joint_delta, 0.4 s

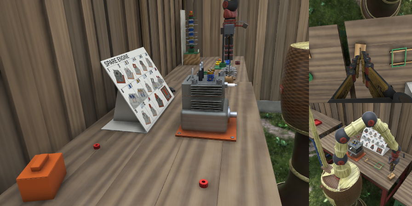R joints 38 12 39 96 0 32 -36, 431 -314 163, 0 0 -100, 5 100 0, 4. Torso joints 271. Base. Camera 405 1088 381, 31 -89 -33, -95 -31 -7

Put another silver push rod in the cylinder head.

R419413472556499563579496
